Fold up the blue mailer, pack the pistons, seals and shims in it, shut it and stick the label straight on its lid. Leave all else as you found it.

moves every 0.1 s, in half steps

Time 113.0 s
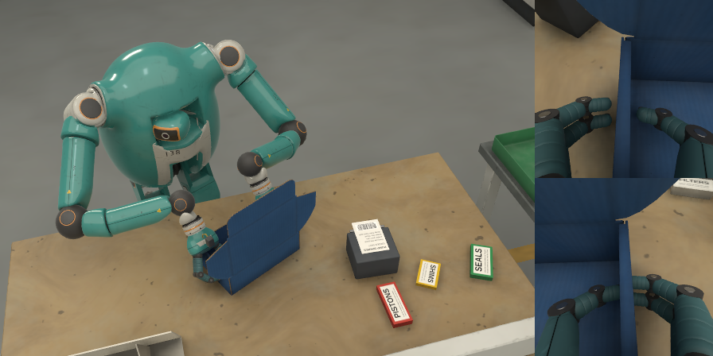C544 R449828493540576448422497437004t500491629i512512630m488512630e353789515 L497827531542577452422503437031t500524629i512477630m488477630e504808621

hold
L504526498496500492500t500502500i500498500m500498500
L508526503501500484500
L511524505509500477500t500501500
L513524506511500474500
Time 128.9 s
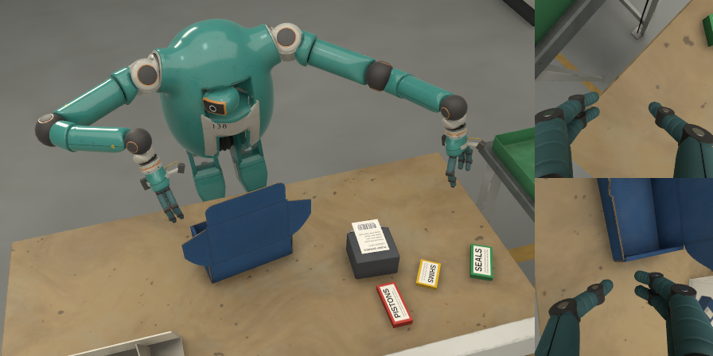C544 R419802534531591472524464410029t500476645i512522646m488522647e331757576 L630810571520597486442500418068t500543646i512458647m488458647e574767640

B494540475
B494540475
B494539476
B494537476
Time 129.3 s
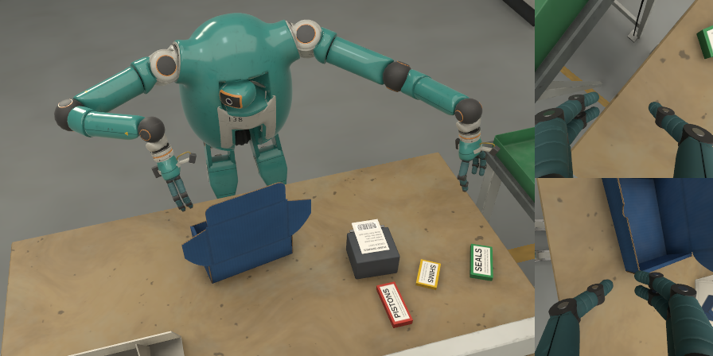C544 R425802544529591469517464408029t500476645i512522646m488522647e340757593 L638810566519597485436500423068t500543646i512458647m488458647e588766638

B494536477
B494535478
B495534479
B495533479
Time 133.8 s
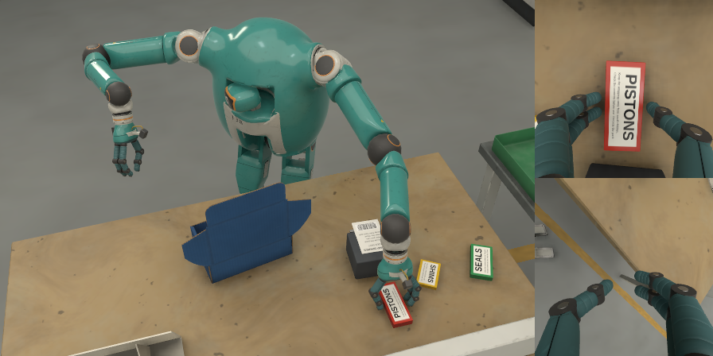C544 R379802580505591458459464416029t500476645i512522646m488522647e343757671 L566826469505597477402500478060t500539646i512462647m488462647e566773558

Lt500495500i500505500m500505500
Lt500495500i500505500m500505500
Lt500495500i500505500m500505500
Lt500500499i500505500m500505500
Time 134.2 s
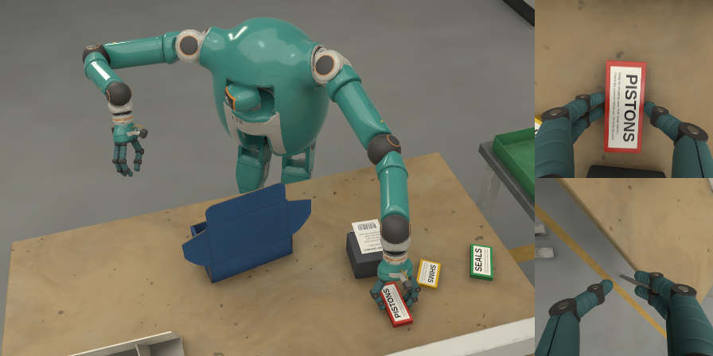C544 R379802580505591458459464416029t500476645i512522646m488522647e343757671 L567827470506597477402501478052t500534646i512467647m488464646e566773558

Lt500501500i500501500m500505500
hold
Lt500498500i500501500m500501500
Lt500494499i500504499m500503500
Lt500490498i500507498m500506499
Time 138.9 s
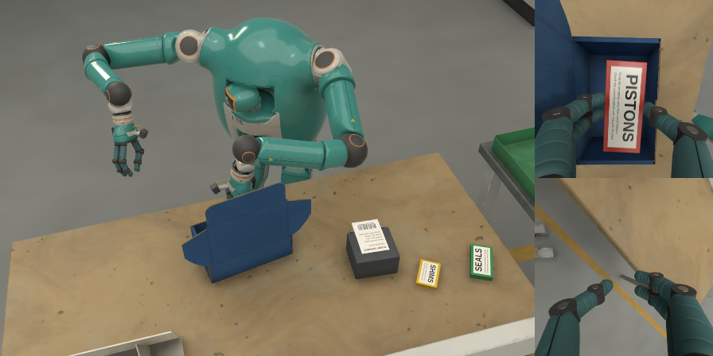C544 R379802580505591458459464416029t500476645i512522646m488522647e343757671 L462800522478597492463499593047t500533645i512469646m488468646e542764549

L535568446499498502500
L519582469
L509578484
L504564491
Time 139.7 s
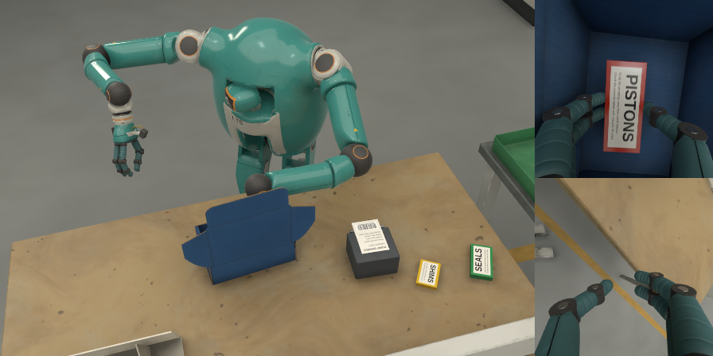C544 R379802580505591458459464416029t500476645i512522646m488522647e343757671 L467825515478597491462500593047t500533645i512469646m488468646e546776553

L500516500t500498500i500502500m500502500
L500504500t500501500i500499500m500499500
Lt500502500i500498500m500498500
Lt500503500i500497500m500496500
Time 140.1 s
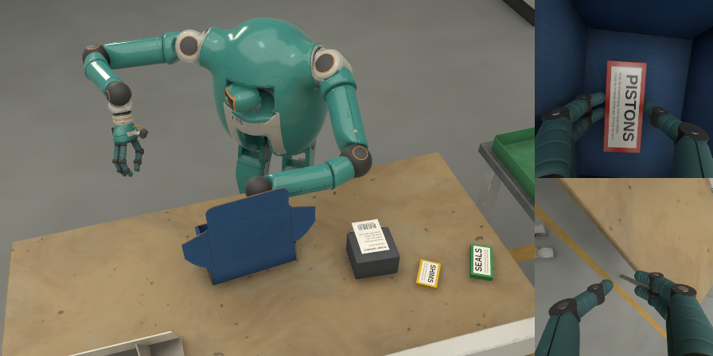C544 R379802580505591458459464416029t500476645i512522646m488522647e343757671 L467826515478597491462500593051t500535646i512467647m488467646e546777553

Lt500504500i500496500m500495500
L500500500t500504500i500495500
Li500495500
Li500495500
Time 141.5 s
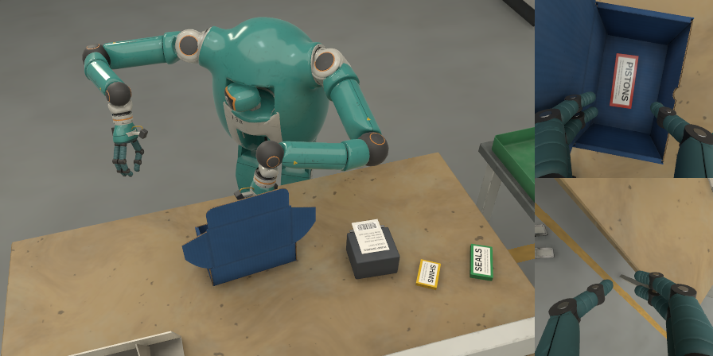C544 R379802580505591458459464416029t500476645i512522646m488522647e343757671 L478802521478596483454505588074t500546646i512454646m488456646e557767553

L611464548489482502500
L619488549487482501500
L624500543488482499500e628460572
L628502533490480500500e624440589
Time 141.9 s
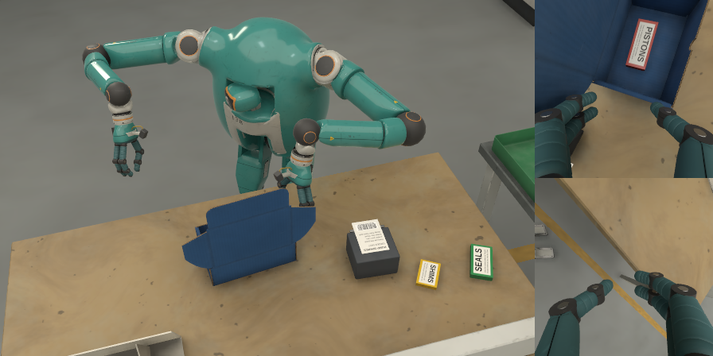C544 R379802580505591458459464416029t500476645i512522646m488522647e343757671 L504799531480594471442513580073t500546646i512455646m488456646e583760565

L627502518494476501500e609422598
L628498502499472502500
L624494477504468501500
L619490456506466502500
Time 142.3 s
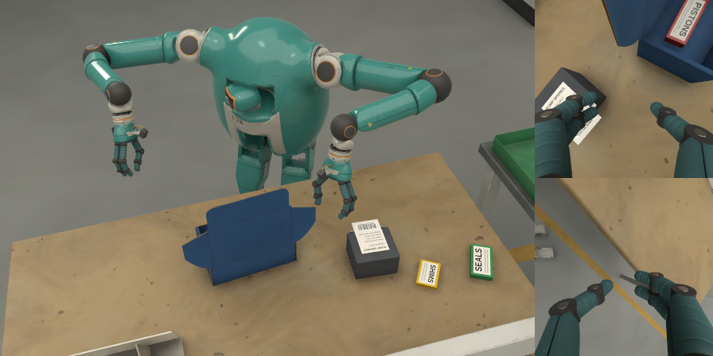C544 R379802580505591458459464416029t500476645i512522646m488522647e343757671 L531798529486593467426512566073t500546646i512455646m488456646e602740586

L617492445506470502500
L616496442504474501500
L618502446500478503500
L620506450499480504500
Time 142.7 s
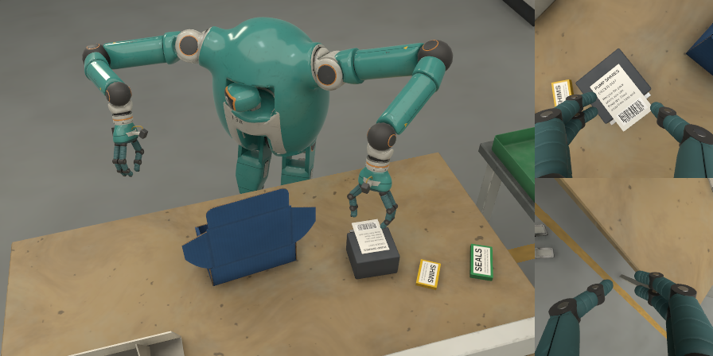C544 R379802580505591458459464416029t500476645i512522646m488522647e343757671 L557797517490594467414509551073t500546646i512455646m488456646e602723596

L621506453498482503500
L621510455496486502500
L622512458493488503500
L622514458493488503500
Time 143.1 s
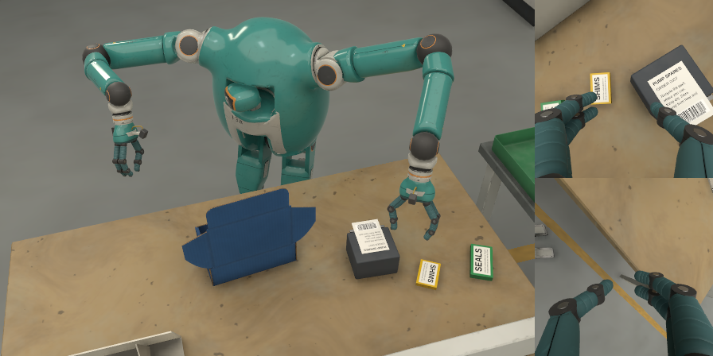C544 R379802580505591458459464416029t500476645i512522646m488522647e343757671 L584799507491592462409508541073t500546646i512455646m488456646e602720598

L622514458493488503500
L621518460493488503500
L621520460493488503500
L621522460493490503500
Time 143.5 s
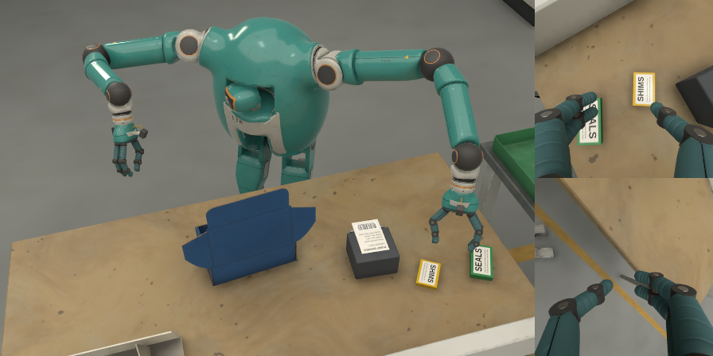C544 R379802580505591458459464416029t500476645i512522646m488522647e343757671 L610803498492590458406507533073t500546646i512455646m488456646e604728595

L612524461493490503500
L602526466494490501500
L579532474496492499500
L551532482496494499500
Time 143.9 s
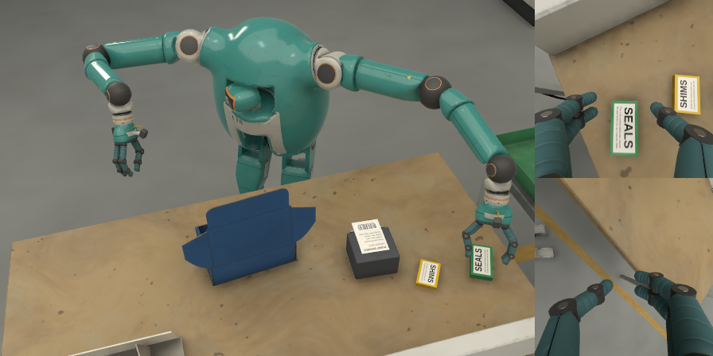C544 R379802580505591458459464416029t500476645i512522646m488522647e343757671 L630809492493589454404506527073t500546646i512455646m488456646e604746587

L526520491
hold
hold
hold
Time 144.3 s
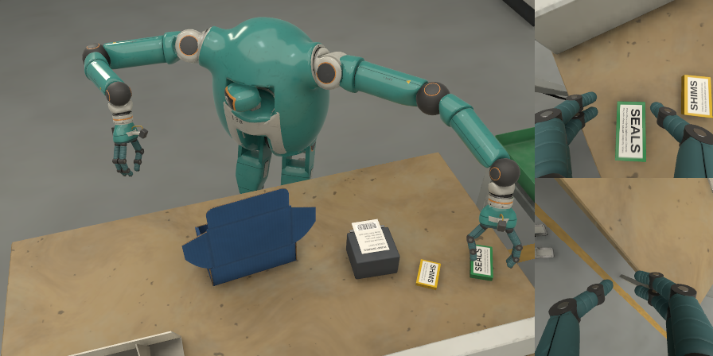C544 R379802580505591458459464416029t500476645i512522646m488522647e343757671 L632811491494588453404507526073t500546646i512455646m488456646e603750585

hold
hold
L501510523
L501522547500498500500
L500534556e517448541
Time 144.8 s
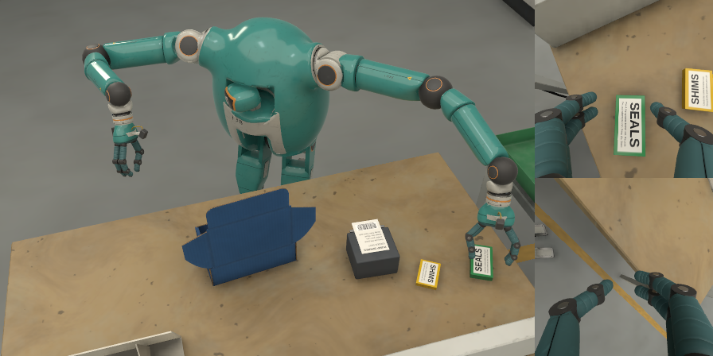C544 R379802580505591458459464416029t500476645i512522646m488522647e343757671 L632813496494588453404507525073t500546646i512455646m488456646e605746590

L497542549
L498548530
L499546512
L500540503
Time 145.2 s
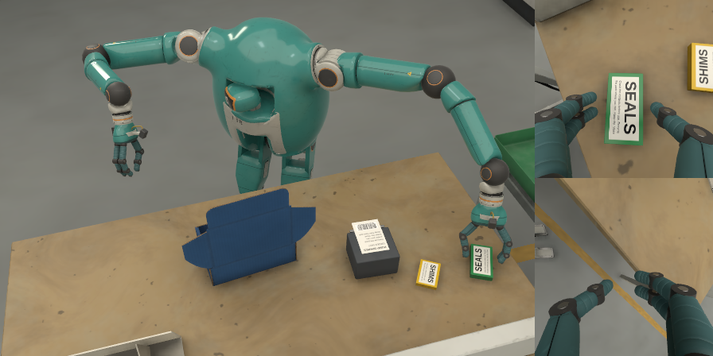C544 R379802580505591458459464416029t500476645i512522646m488522647e343757671 L631823503494588453404507525073t500546646i512455646m488456646e607742593

L502532501500498500500
L500520500
L498512499
L497516500
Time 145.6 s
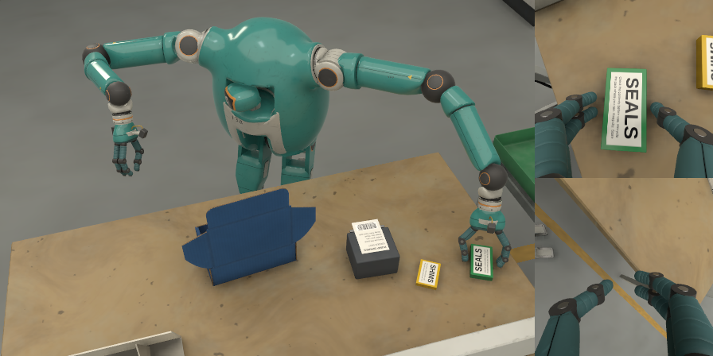C544 R379802580505591458459464416029t500476645i512522646m488522647e343757671 L632826503494588453403507524073t500546645i512455646m488455646e607745592

L499518502
Lm500500501
hold
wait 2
L500508500
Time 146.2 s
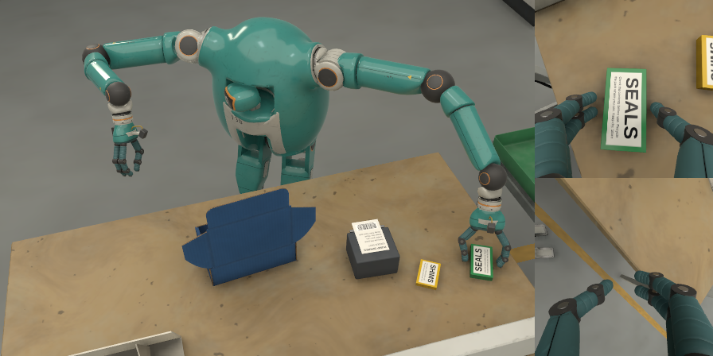C544 R379802580505591458459464416029t500476645i512522646m488522647e343757671 L632826503495588452403507524073t500546645i512455646m488455646e607745593

L500500500t500496500i500505500m500505500
L498498499t500488500i500512500m500512500
L497498500i500512500m500512500
Lt500488500i500512500m500512500
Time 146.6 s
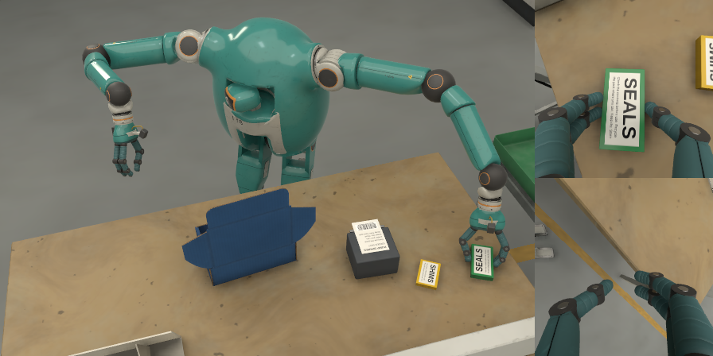C544 R379802580505591458459464416029t500476645i512522646m488522647e343757671 L632826503495588453403507524055t500536646i512465646m488464647e607745593

Lt500498500i500501500m500501500
Lt500495499i500502500m500503499
Lt500491498i500504499m500506499
Li500506499m500508499
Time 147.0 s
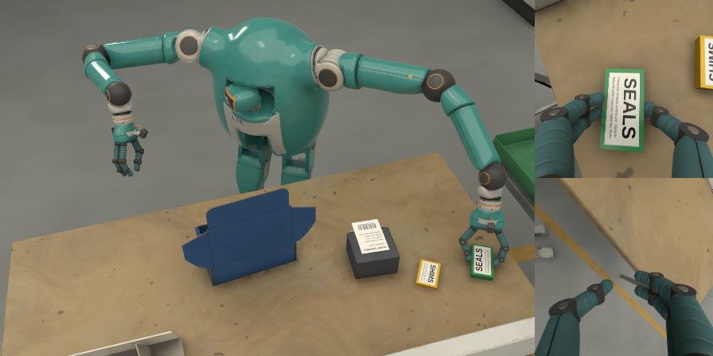C544 R379802580505591458459464416029t500476645i512522646m488522647e343757671 L631826503495588453403507524053t500535645i512466646m488464647e607744593

Lt500490498i500508499m500510499
Lt500490498
hold
Lm500510498
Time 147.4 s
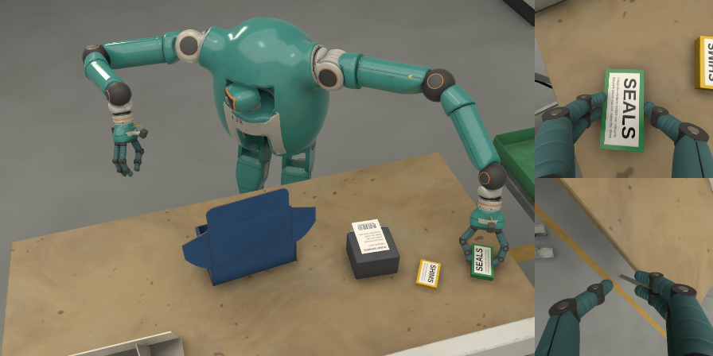C544 R379802580505591458459464416029t500476645i512522646m488522647e343757671 L631826503495588453403507524051t500534645i512469646m488464647e607744593

hold
hold
L498474499502502501500
L492442497504504501500
L474412492507508500500t500490498i500503500
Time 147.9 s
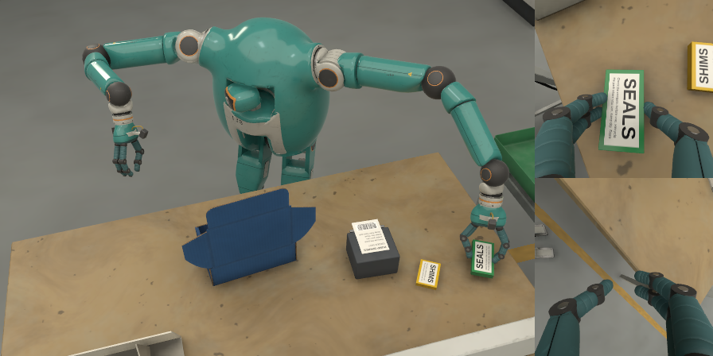C544 R379802580505591458459464416029t500476645i512522646m488522647e343757671 L631822503494588454404507525050t500534645i512470646m488465647e607741593

L450404487512512501500
L422414482518512503500
L402432480522512503500
L390454489518516503500
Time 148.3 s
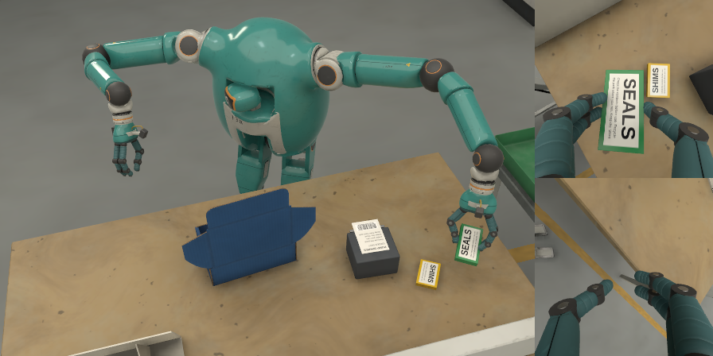C544 R379802580505591458459464416029t500476645i512522646m488522647e343757671 L615802500489593466406501534050t500534645i512469646m488464647e604736591

L383470506510522502500
L382482525502526504500
L383490538494528505500
L385500546488530506500
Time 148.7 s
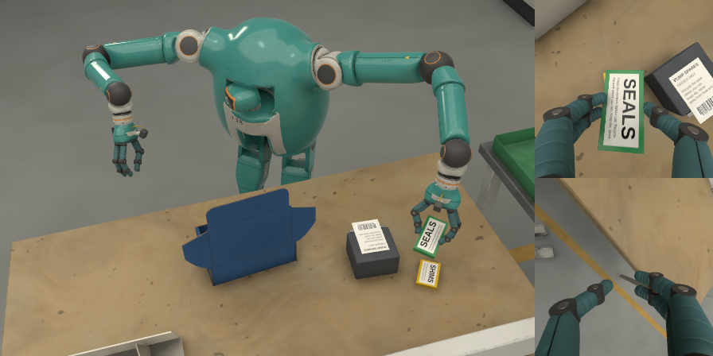C544 R379802580505591458459464416029t500476645i512522646m488522647e343757671 L589798504481594471414499551050t500534645i512469646m488464647e604728594

L387504553487530508500
L387506553487530508500
L388506549485530507500
L384502541487526505500
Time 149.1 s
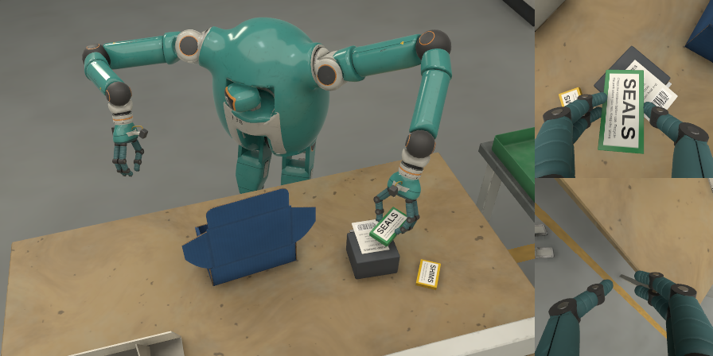C544 R379802580505591458459464416029t500476645i512522646m488522647e343757671 L568798514472590467426501567050t500534645i512469646m488464647e601717600

L382496532491522503500
L381494524493522503500e508532481
L379492520496520502500e517566465
L378488515496518502500e517598451
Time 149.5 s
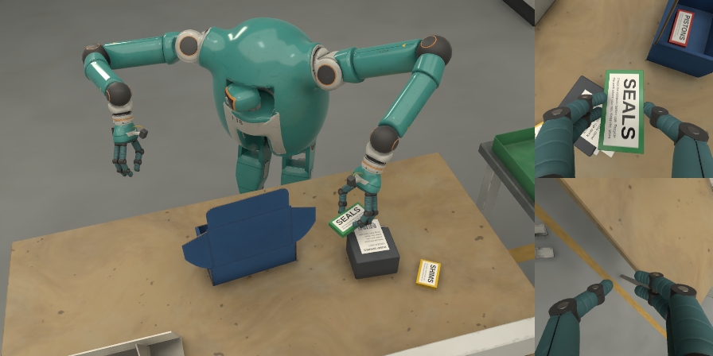C544 R379802580505591458459464416029t500476645i512522646m488522647e343757671 L538798521464587467440505580050t500534645i512469646m488464647e602723596

L378484510496516502500
L378486507497514500500
L376484503498514499500
L374482502498514499500
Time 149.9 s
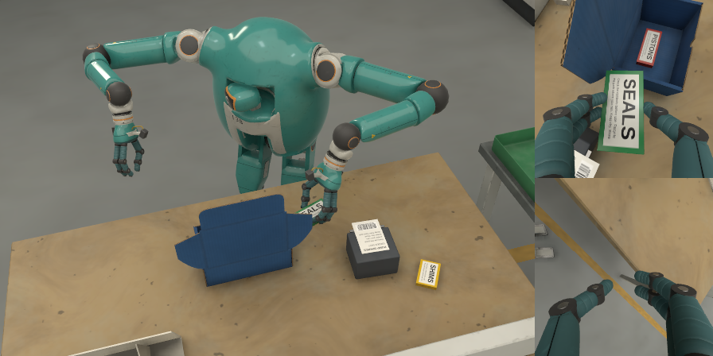C544 R379802580505591458459464416029t500476645i512522646m488522647e343757671 L515795523460587469448506585050t500534645i512469646m488464647e598749579

L374482502500512500500
L377482502501512498500
L378482500500510497500
L384482499500510497500
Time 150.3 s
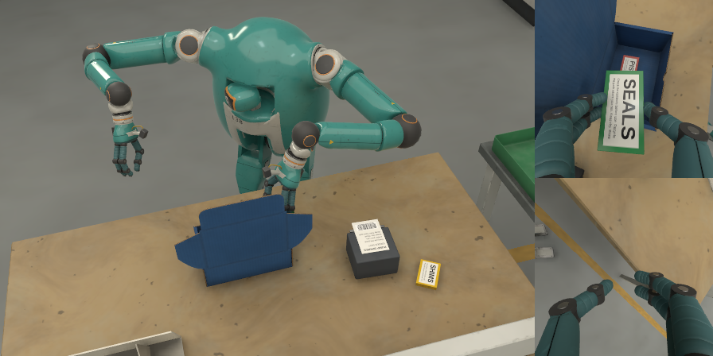C544 R379802580505591458459464416029t500476645i512522646m488522647e343757671 L484790523459587473457507590050t500534645i512469646m488464647e576760560

L395484497501508498500
L416486498501506498500
L440490499501506498500
L468494500
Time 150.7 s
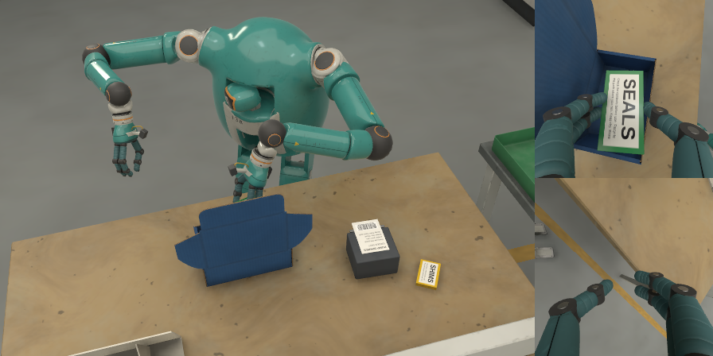C544 R379802580505591458459464416029t500476645i512522646m488522647e343757671 L465787523459588477462507592050t500534645i512469646m488464647e558761552

hold
L501500498
hold
L500500500
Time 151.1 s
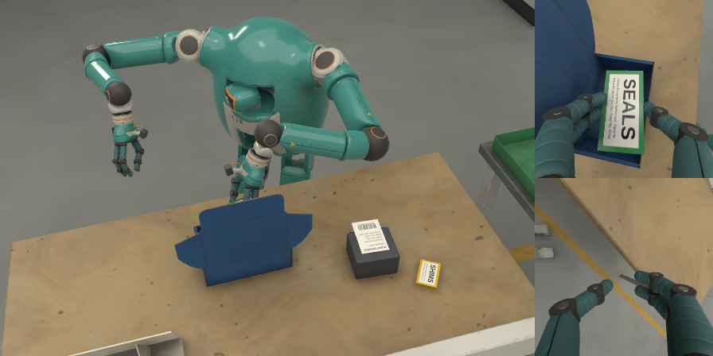C544 R379802580505591458459464416029t500476645i512522646m488522647e343757671 L464787523459588477462507592050t500534645i512469646m488464647e556761552

B500505497
B499513491
B499521485
B499526481
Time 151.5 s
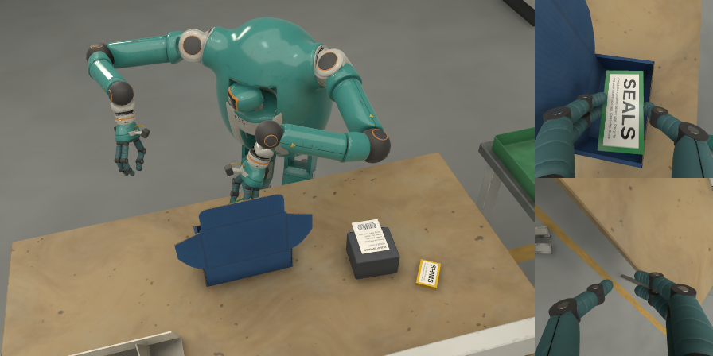C544 R381802581504591458457464417029t500476645i512522646m488522647e348757673 L465787522459588478464507593050t500534645i512469646m488464647e558761549

B499527481
B499524483
B500517488
B500508494
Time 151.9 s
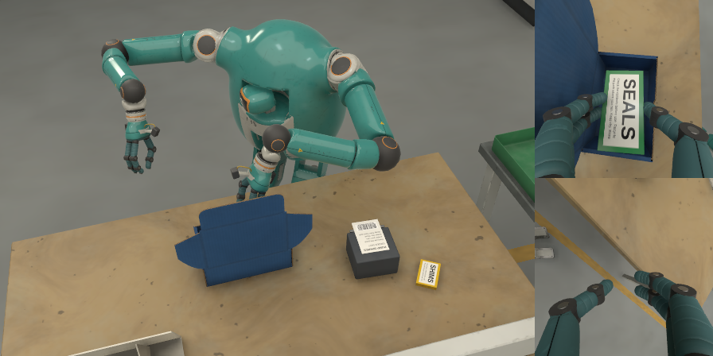C544 R388801583501591458453464420029t500476645i512522646m488522647e358757676 L469787519457588480469507595050t500534645i512469646m488464647e562761541

hold
hold
hold
hold
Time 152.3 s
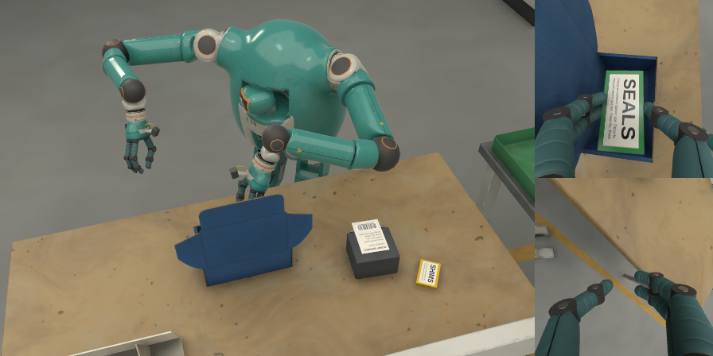C544 R387802583502591458452464420029t500476645i512522646m488522647e359757676 L468787519457588480469507595050t500534645i512469646m488464647e562761541

hold
hold
hold
L489526502500508500500
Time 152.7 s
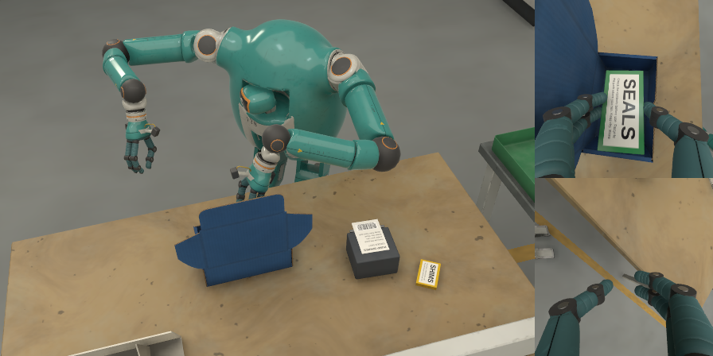C544 R387802583502591458452464420029t500476645i512522646m488522647e359757676 L468787519457588480470507595050t500534645i512469646m488464647e562761541

L479556502500514500500
L484584499500510500500
L493596495
L499592494
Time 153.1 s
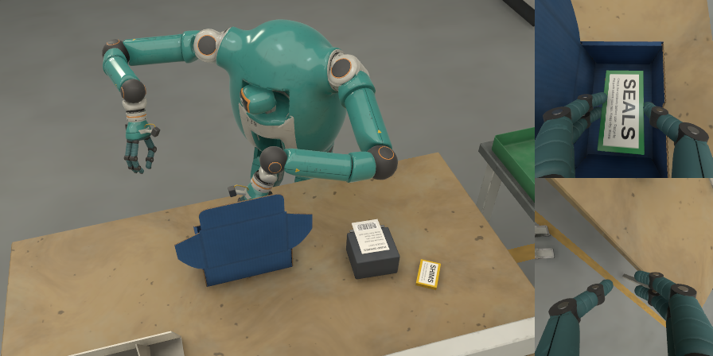C544 R387802583502591458452464420029t500476645i512522646m488522647e359757676 L465806519456588483476507597050t500534645i512469646m488464647e562770543

L502576494
L502558494
L501546498500502500500
L500534497
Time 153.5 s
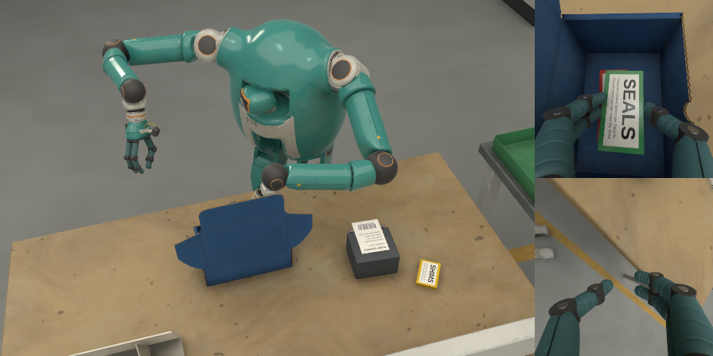C544 R387802583502591458452464420029t500476645i512522646m488522647e359757676 L465818518456588483477507597050t500534645i512469646m488464647e562777545

L501528498t500493499m500508498
L501514498t500498500i500501500m500503500
Lt500501500i500499500m500499500
L500502500t500502500i500497500m500498500
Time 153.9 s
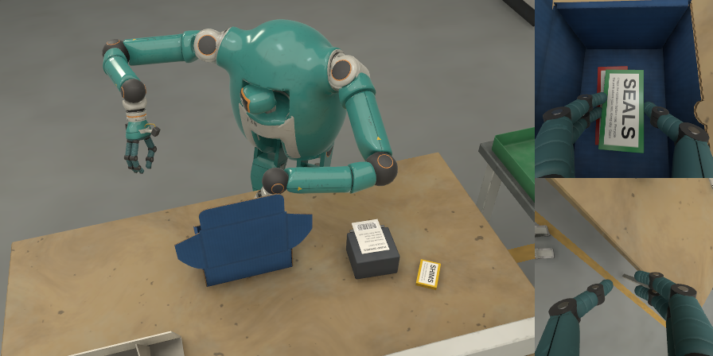C544 R387802583502591458452464420029t500476645i512522646m488522647e359757676 L465821517456588483477507597052t500535645i512469646m488463647e563779545

Lt500503500i500496500m500497500
Lt500504500i500495500m500496500
Lt500505500i500492500m500495500
Lm500498500
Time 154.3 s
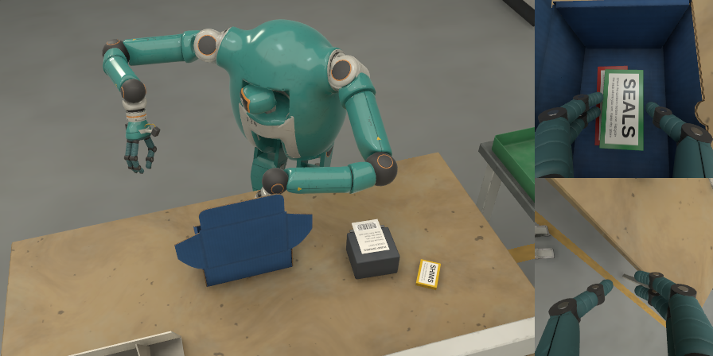C544 R387802583502591458452464420029t500476645i512522646m488522647e359757676 L465821517456588483477507597062t500540645i512463646m488459647e563779545

Lt500503500
hold
hold
hold
L503470502500498500500t500503500i500497500m500498500
